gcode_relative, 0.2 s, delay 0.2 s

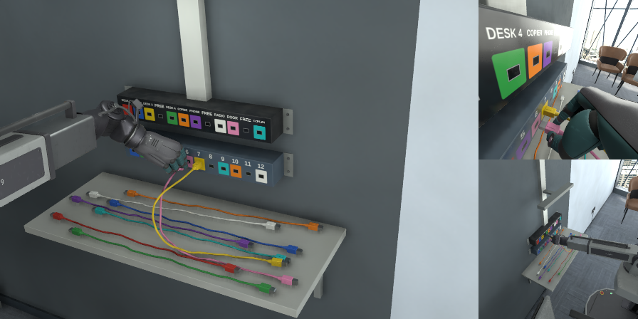R 774 -19 152, 51 -2 -86, 1 -100 3, 0, tips 17 36 121, 17 60 122, 7 32 69, -8 29 63, -17 31 56. Base. Camera -254 -810 820, 76 45 -46, 49 -87 -5

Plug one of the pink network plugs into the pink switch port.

G91 G1 X4.4 Y0.1 Z-0.8
